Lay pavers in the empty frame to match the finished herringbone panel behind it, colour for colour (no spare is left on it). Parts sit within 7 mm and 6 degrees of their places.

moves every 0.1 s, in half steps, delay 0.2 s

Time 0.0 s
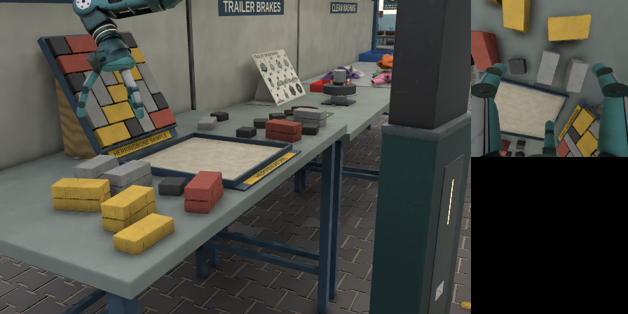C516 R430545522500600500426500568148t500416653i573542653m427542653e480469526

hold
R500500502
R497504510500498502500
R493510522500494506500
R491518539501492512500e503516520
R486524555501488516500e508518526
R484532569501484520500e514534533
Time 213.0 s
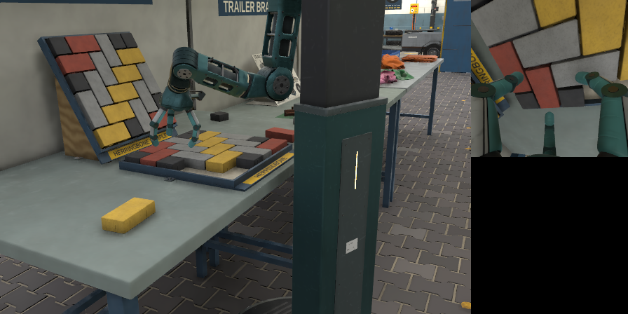C516 R455577575483598507519511402097t500443653i549528653m451529652e529540574

R539502608494538498500
R543502605494538498500
R547502605496538500500
R553502603496540498500
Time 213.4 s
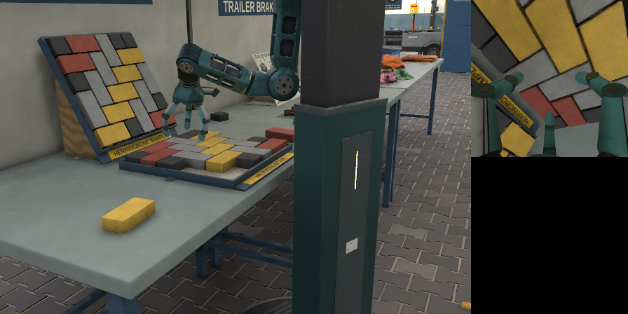C516 R463577597486599506493505400097t500443653i549528653m451529652e533540577

R557502601496540498500
R559502598496540498500
R562502596496538498500
R566502594496538498500
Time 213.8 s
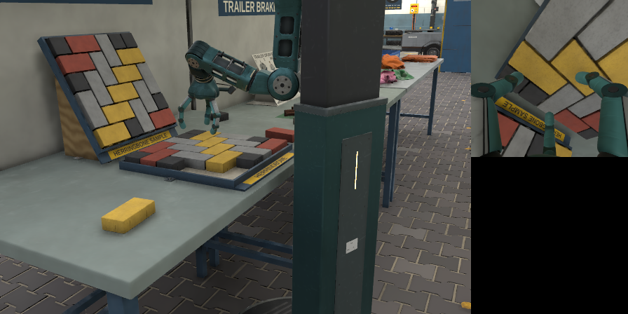C516 R475577618488599505466501406097t500443653i549528653m451529652e535540577

R570502592496540498500
R572504589496540498500
R574504587496540498500
R578504585498538496500
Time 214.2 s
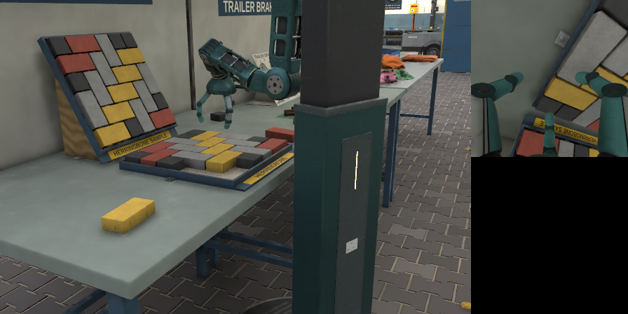C516 R489578637490599504441497419097t500443653i549528653m451529652e533540580

R581504581498538496500
R583504579498538496500
R585502577498538496500
R587502574498536496500
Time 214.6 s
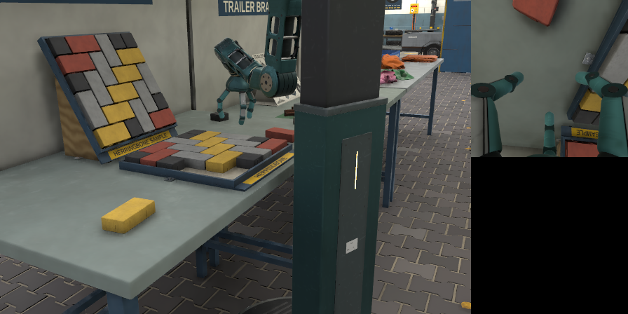C516 R506579653492600503422495438097t500443653i549528653m451529652e530539587

R591502572498536496500
R593502568498536496500
R596502564498534496500
R598502562498534496500
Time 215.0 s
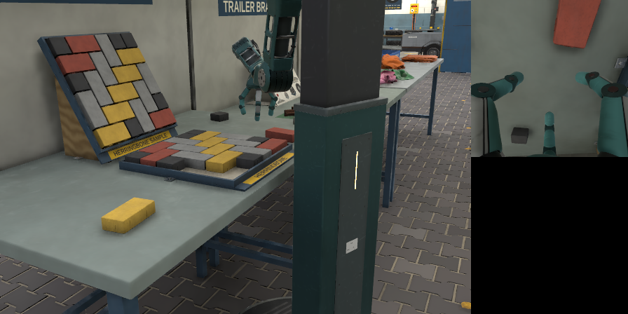C516 R525580668494600502408496460097t500443653i549528653m451529652e530537598

R600500558498534496500
R600500554498532496500
R601502549498532496500
R605502547500532496500
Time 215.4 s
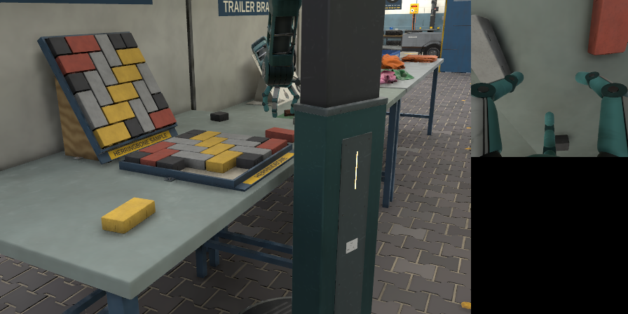C516 R545580680496600501402496483097t500443653i549528653m451529652e534533611

R607504541500532496500
R605508535498530494500
R584518527498524496500
R555524516500516496500
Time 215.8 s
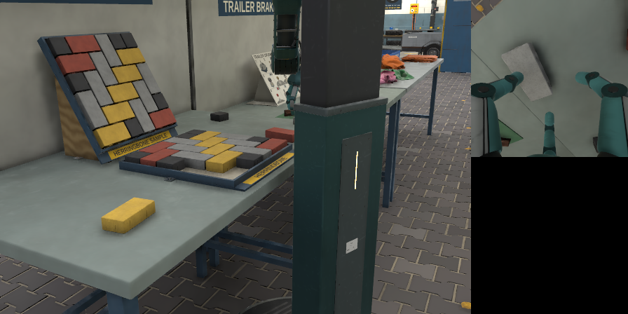C516 R567581688499600500400499505097t500443653i549528653m451529652e542526624

R524518506
R508506501
R500500500502500500500
hold
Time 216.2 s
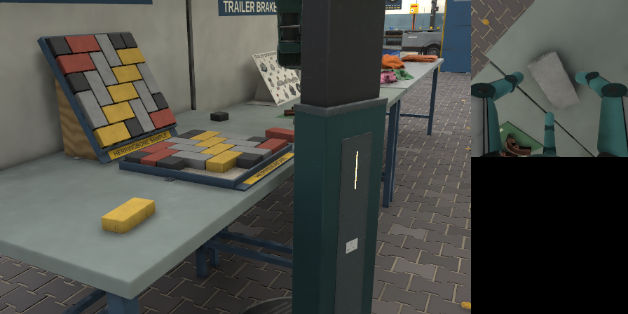C516 R575584691500600500401500513097t500443653i549528653m451529652e546523628

hold
R496522502t500503500i498499500m502499500
R494540502500502500500t500509500i493496500m507496500
R494534502t500512500i490494500m510494500
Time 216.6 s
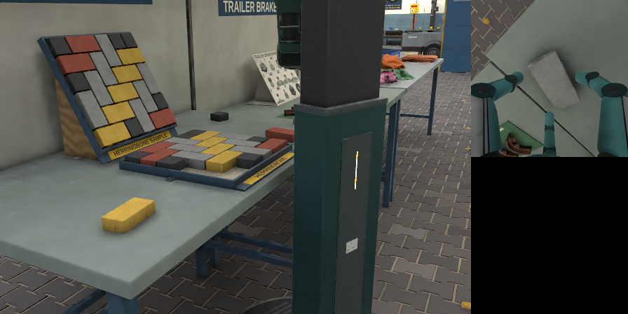C516 R574586691500600500401500513097t500443653i549528653m451528652e546523628

R498512502t500512500i490494500m510494500
Rt500512500i490494500m510494500
Rt500504500i499499500m501500500
Rt500510497i486492497m513493497
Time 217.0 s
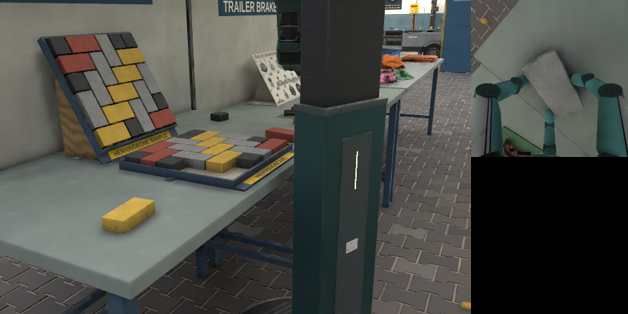C516 R574590691500600500401500513077t500455653i543525653m460523653e546522629

Rt500520494i472484492m525485492
Rt500528491i462478486m534480486
Rt500524492i462478485m531482487
Rt500520493m527485488
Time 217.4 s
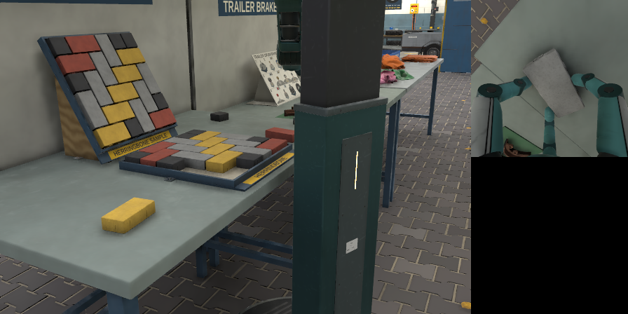C516 R574590691500600500401500514068t500462651i544525653m467519651e546522629

Ri461477486
hold
R500492500
R500484500
R500480500
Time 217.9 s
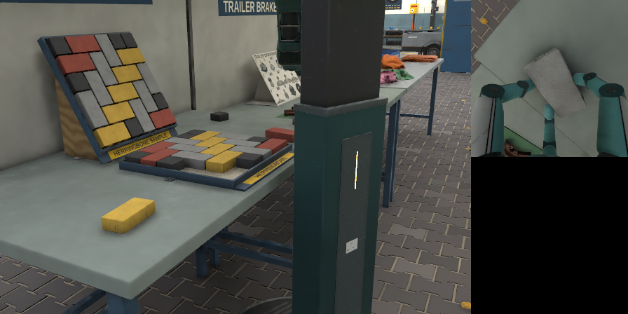C516 R574590691500600500401500514063t500466650i545526653m471517650e546522629

R496478498500498500500
R477468491500490500500
R455462485500480500500
R430470475502470498500
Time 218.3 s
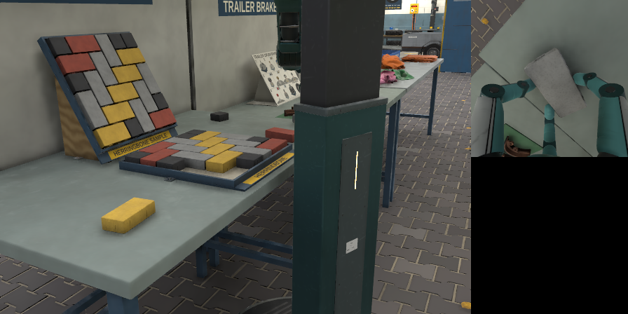C516 R572586691500600500401500511063t500466650i545526653m471517650e545524627

R416482465502464498500
R409488458502462498500
R411490456500460500500
R415490453500460500500
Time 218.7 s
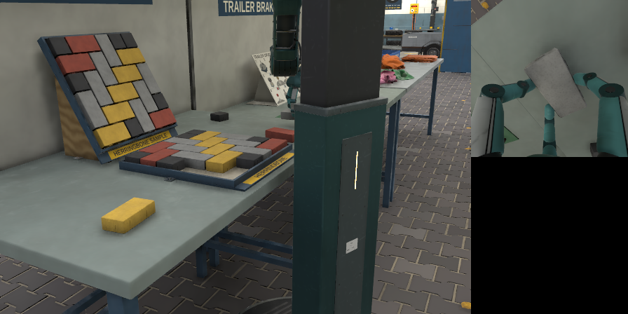C516 R556582684501600502401502487063t500466650i545526653m471517650e537531615

R417488451500460500500
R419486449502460498500
R420486445502460498500
R422486443500460498500
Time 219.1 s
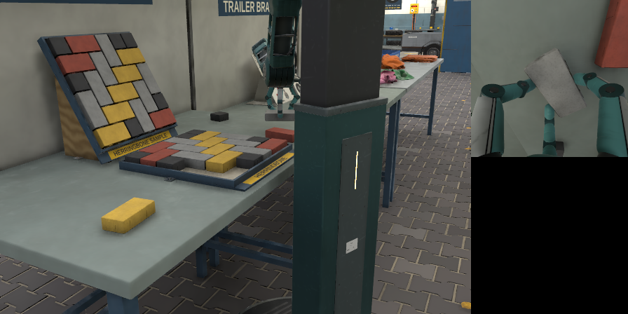C516 R539580674502600503408503460063t500466650i545526653m471517650e532536602

R424486443500462500500
R428488443500462500500
R432490440500460498500
R434490438500460498500
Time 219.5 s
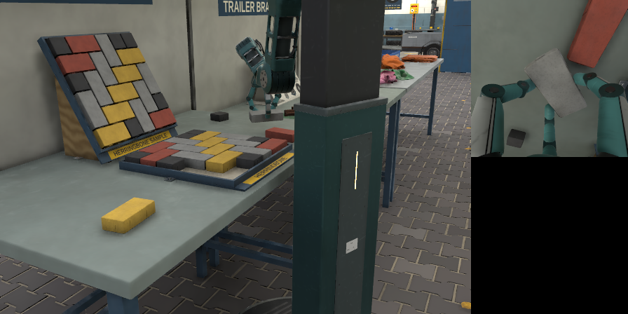C516 R523577663503600505423505436063t500466650i545526653m471517650e532539590

R436490438500460498500
R440488438500460498500
R442488438500460498500
R444490436498462498500
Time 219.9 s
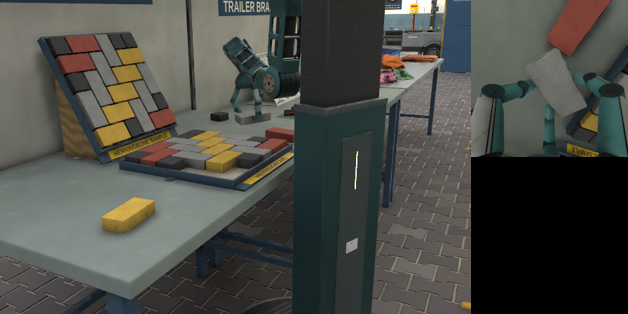C516 R510576650504600506445507417063t500466650i545526653m471517650e534540580

R446492433498462498500
R448494433498460496500
R454496439500462496500
R471498460500476498500
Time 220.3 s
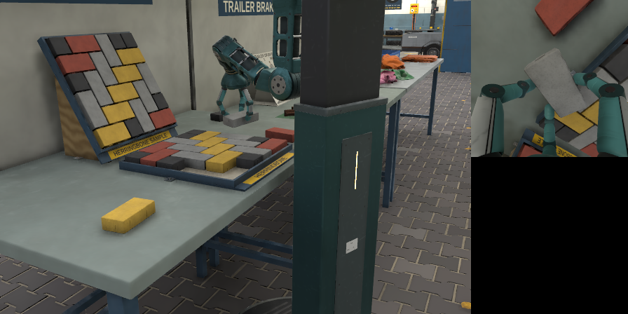C516 R499574637504600507470508405063t500466650i545526653m471517650e539540575

hold
hold
hold
R500498500498500500500
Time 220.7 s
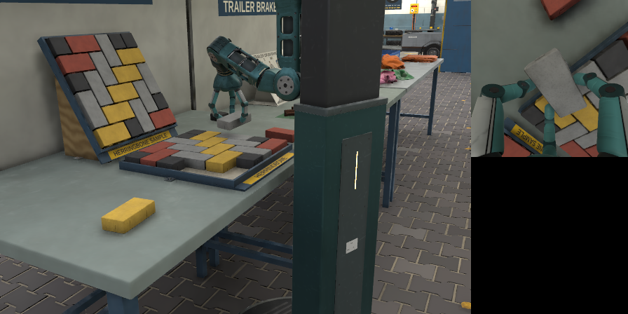C516 R495574631504600508480509402063t500466650i545526653m471517650e541540574

R496498496498498500500
R480498473498484498500
R465498448500470496500
R460496433500462496500
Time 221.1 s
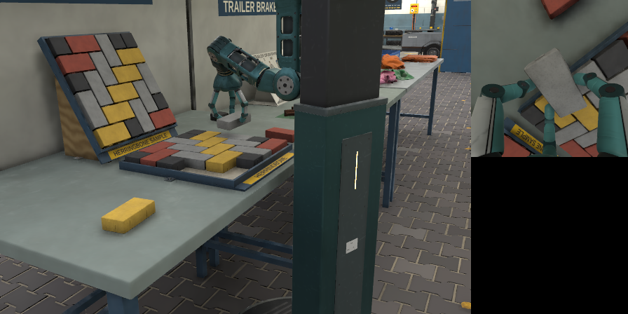C516 R494574630504600507484508402063t500466650i545526653m471517650e541540574

R459496431500460496500
R461496430498460496500
R463498428498460496500
R465498428498460496500
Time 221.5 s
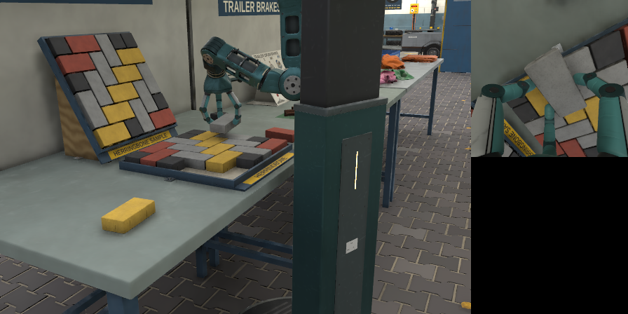C516 R485574616505599509512508401063t500466650i545526653m471517650e544540574

R467498428498460496500
R469496428498460496500
R471496428498462496500
R473498426498462496500
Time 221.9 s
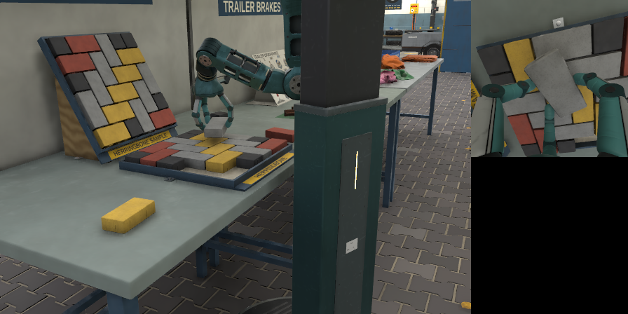C516 R479574601506599510540507408063t500466650i545526653m471517650e545540576

R477498425498460494500
R481498425498460494500
R481498425498460494500
R483498425498462494500
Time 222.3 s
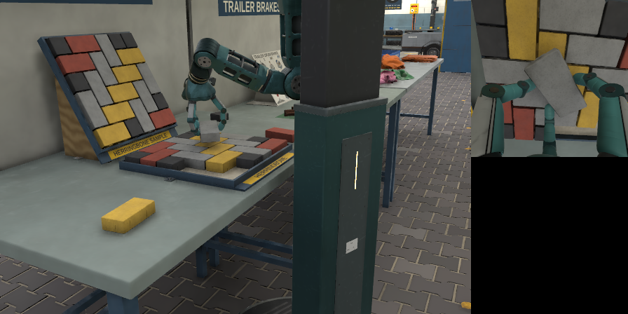C516 R474574586506599511564504423063t500466650i545526653m471517650e542540578

R485498423498462494500
R489498423498460494500
R491498422498460494500
R495498424498462494500
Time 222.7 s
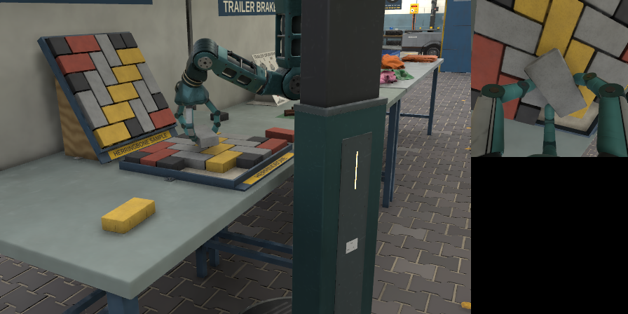C516 R471574570507599512583501444063t500466650i545526653m471517650e538540577

R497498424498462494500
R499498426498460494500
R501498426498460494500
R503500426499460492500
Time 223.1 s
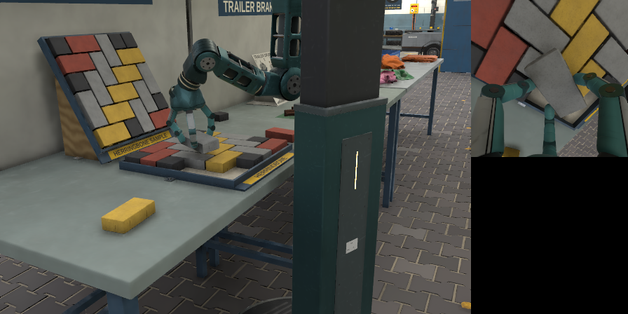C516 R470575555508599513595497469063t500466650i545526653m471517650e534540575

R505504429499462492500
R504512442498470494500
R505520460498478496500
R503514480498488498500
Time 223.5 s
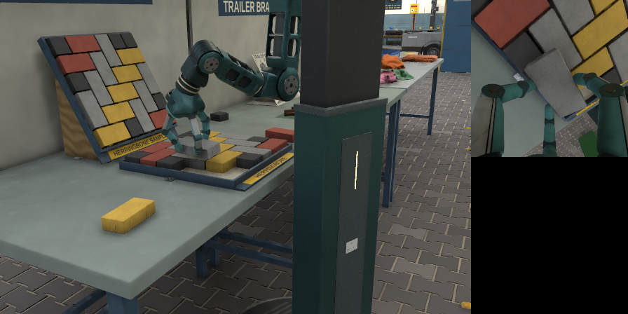C516 R471576541509598515600492494063t500466650i545526653m471517650e531540571

R502504494
hold
hold
R502514500
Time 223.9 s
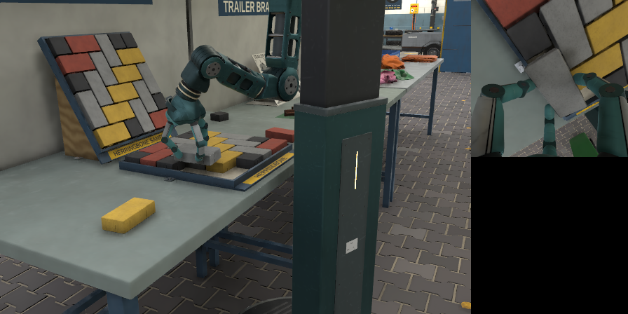C516 R471578538509599514600491500063t500466650i545526653m471517650e531540571

R504532500
R506538502
R502530502
R498520502
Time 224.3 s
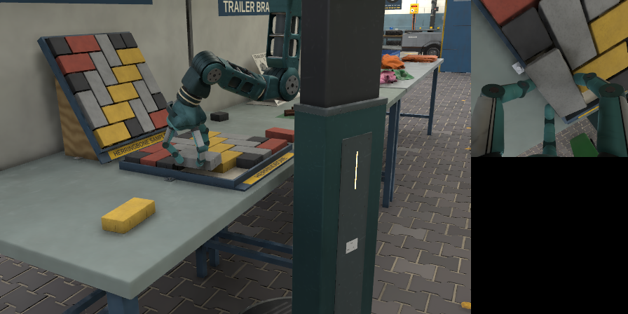C516 R471584538509599514600491500063t500466650i545526653m471517650e532540573

R494512502
R496504502
hold
hold
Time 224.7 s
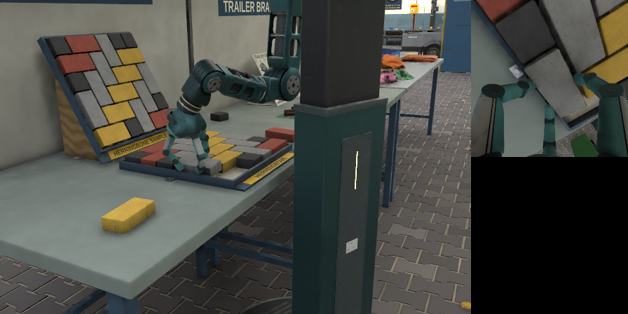C516 R471587538509599514600491500063t500466650i545526653m471517650e532540573

R500504502498500500500t500513496i463479488m519489492
R500506502t500499500i479488496m504498499
Rt500483503i497498500m486508503
Rt500477502i504502500m479512502
Rt500475502i505503500m477513502
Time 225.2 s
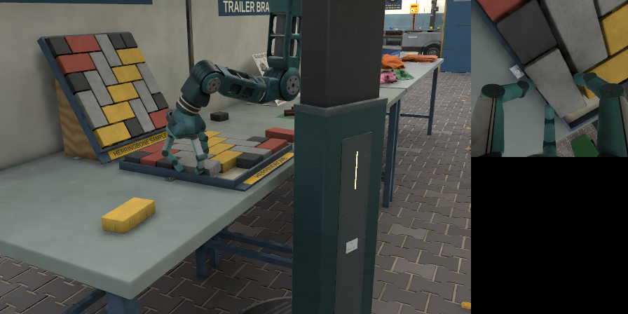C516 R470587538509599514600491500065t500465650i545526653m470517650e532540573

Rt500480500m479512500
Rt500495500i506503500
R502504502t500502500i506504500m498501500
R504500504t500505500i507504500m504498500
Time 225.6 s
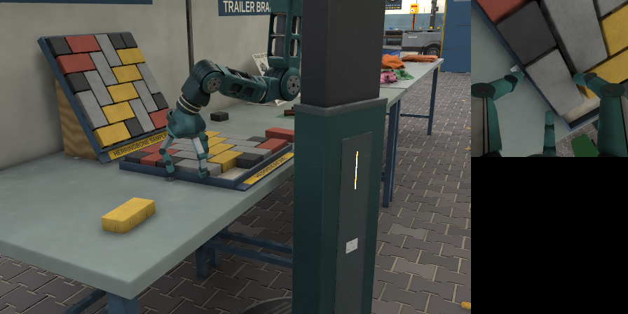C516 R470587538509599514600491500101t500438652i547527652m447530653e532540573

R504492504m505497500
R504478504i507504500m504498500
R500466498i507504500
R489462479498494500500i499500500
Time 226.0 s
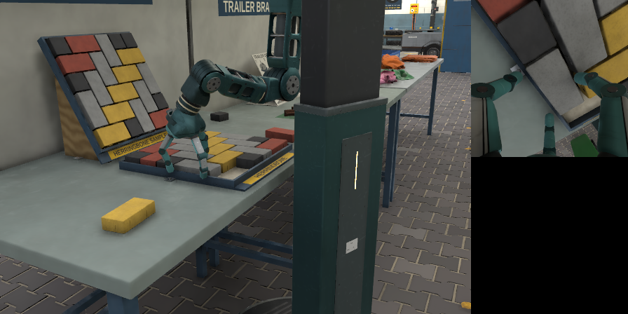C516 R471586538509599514600491500100t500442652i550529653m449530652e532540573

R475466454496486500500i497498500
R461480426494478500500i496498500
R452492409492474501500
R447500399492472501500
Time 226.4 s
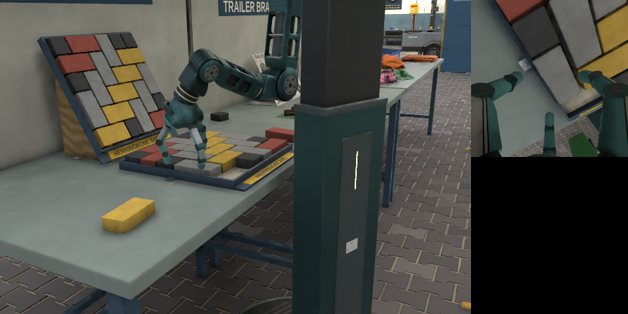C516 R468579532508599513599492506100t500442652i552530652m450529652e526539567

R447502399490470501500
R447504399490470503500
R447504401490470503500
R447504401490470503500
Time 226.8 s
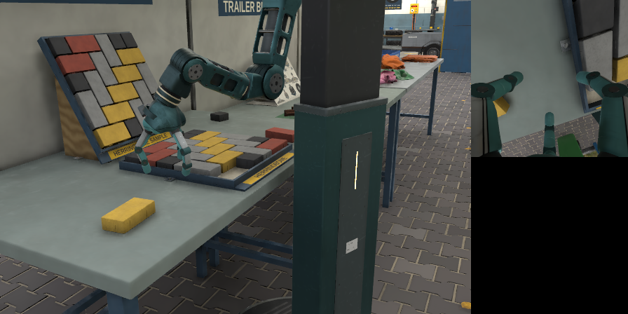C516 R457579512506599509596492527099t500442652i550529652m450529652e515535555

R447504399490470503500
R447506399490470505500
R450510403492472505500
R459520425494478504500
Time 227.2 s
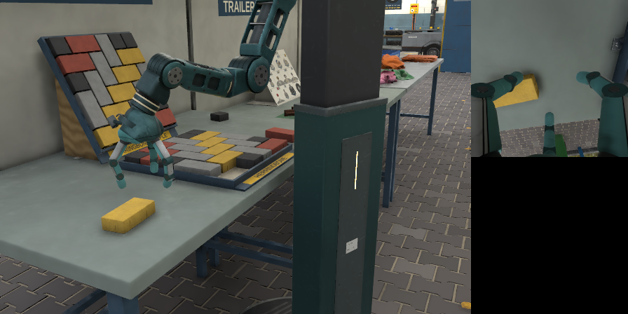C516 R446580491503600504588496547099t500442652i550529652m450529652e504526543

R473526450494484504500
R486520477
hold
R500500500498500500500
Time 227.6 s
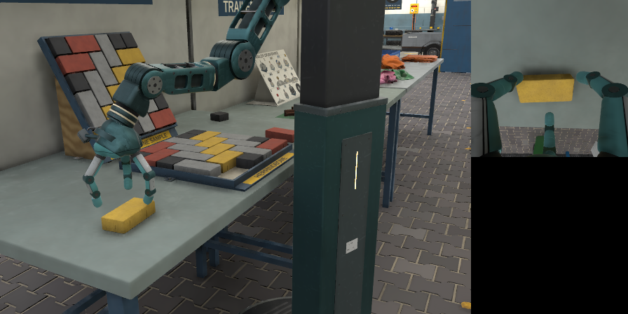C516 R439584477500600501581499559099t500442652i550529652m450529652e497518535

hold
hold
R502524502t500501500i498499500m503499500
R504542502t500507500i493496500m507496500
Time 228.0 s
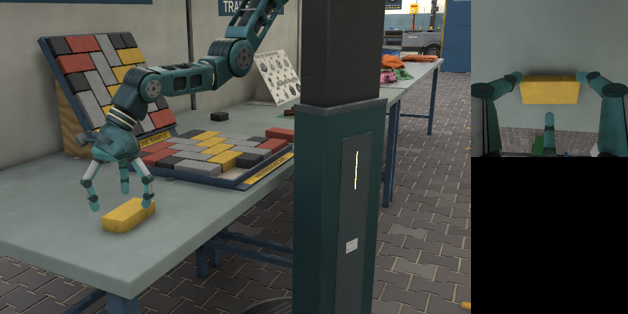C516 R438584477500600500581500559099t500442652i550529652m450529652e497518535

R504536502t500510500i490494500m511494500
Rt500510500i490494500m511494500
Rt500511500i490494500m510494500
Ri490494500m499500500
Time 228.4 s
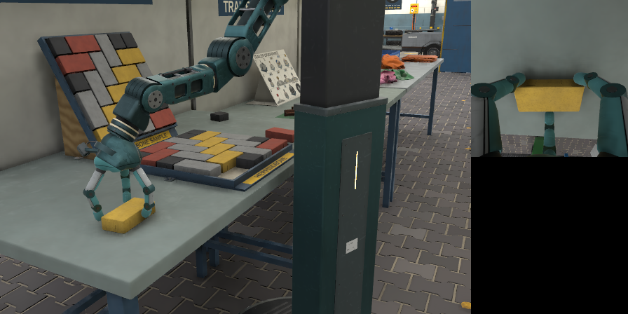C516 R439590477500600500581500559083t500450652i543525652m457525652e497517534

Rt500509499i488493498m513492498
Rt500518495i476486492m528484491
Rt500525491i468481485m538478485
Rt500524492i470482486
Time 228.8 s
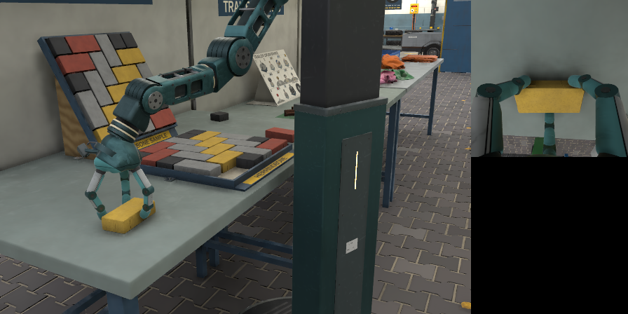C516 R439590477500600500581500559074t500457653i537521653m457525653e497517534

Rt500521493i473484488m538478486
Rt500516495
R500490500i477487490
R500482500i477487490
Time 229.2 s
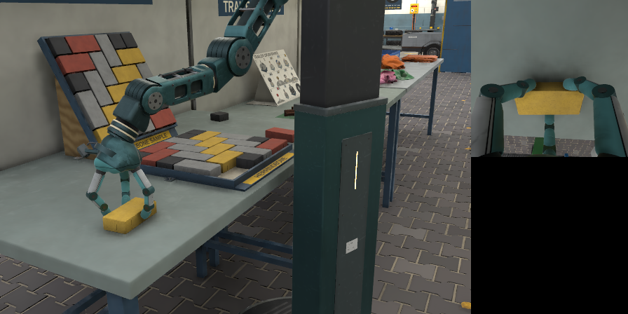C516 R439591477500600500581500559064t500465650i530517650m455526652e497517534

R500478498
R502478502
R517468517
R535462538500502502500
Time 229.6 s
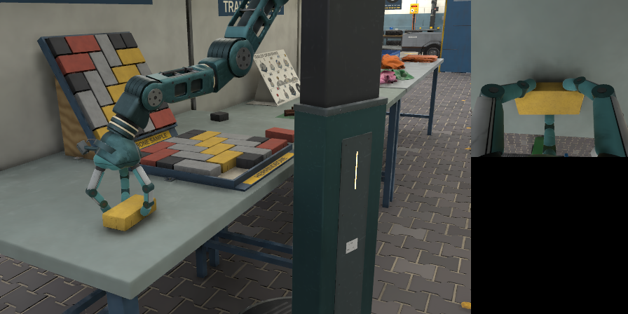C516 R439588477500600500581500559064t500466650i530517650m455526652e498518535

R556464562502504504500
R571472582504504504500
R580478589504504504500
R580482591502504504500
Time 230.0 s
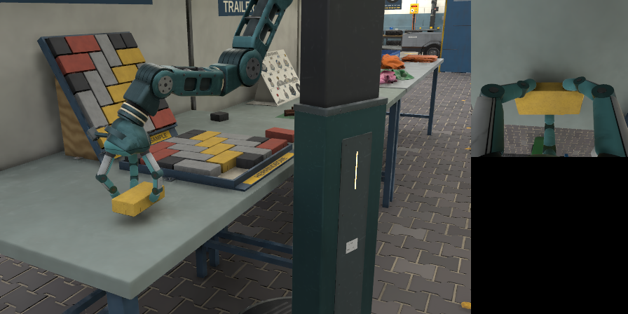C516 R447582486498600501582501558064t500466650i529517650m455526652e509530546

R578482589502504504500
R578482589504504504500
R578480589504504504500
R578482589504504504500
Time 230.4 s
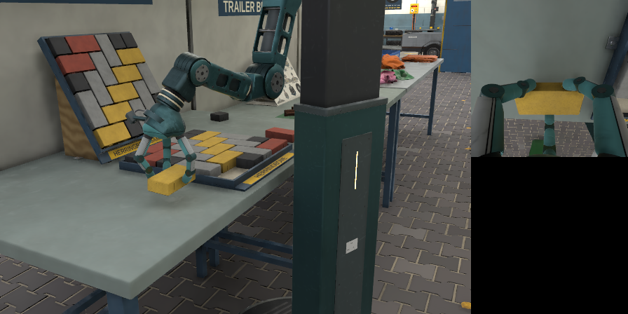C516 R463578504494600502583503556064t500466650i529517650m455526652e525538563

R578484589502504504500
R580490589502506504500
R580492591504506504500
R576494585504504504500
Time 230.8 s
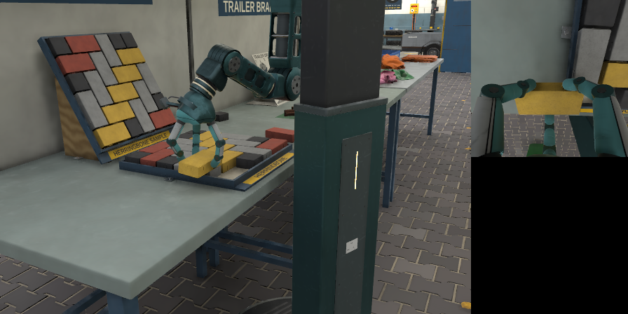C516 R478575522491600504584505553063t500466650i529517650m455526652e540540580

R561504568502502504500
R541516547502502502500
R520514525
hold
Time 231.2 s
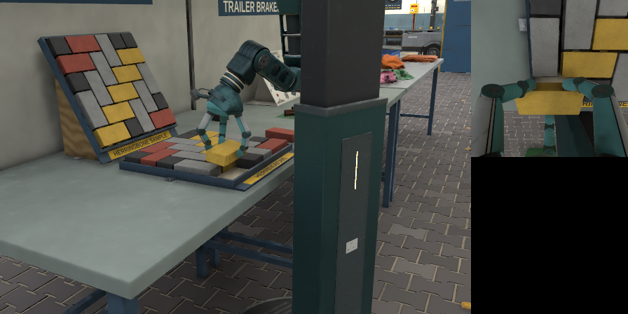C516 R492575538488599506586507551063t500466650i529517650m455526652e550537597

R500498498
hold
R502500500
R502516502498500502500
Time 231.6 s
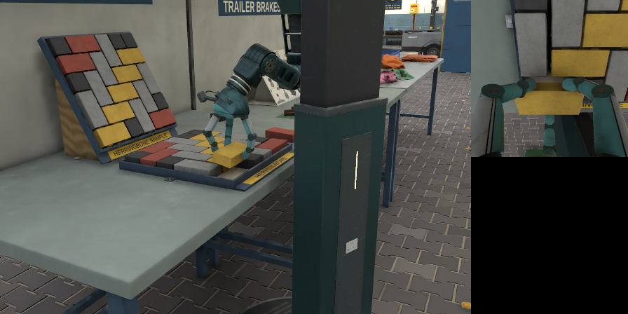C516 R494577540488599507586507551063t500466650i529517650m455526652e551536599

R504532502498502502500
R504536502
R502530500
R500522500
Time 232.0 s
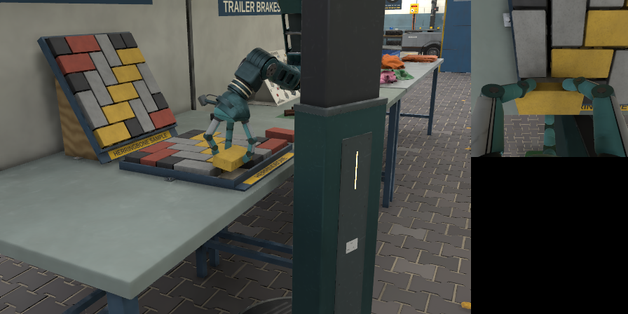C516 R494581540487599507586508550063t500466650i529517650m455526652e552536601

R500514500
hold
hold
R500504500t500514495
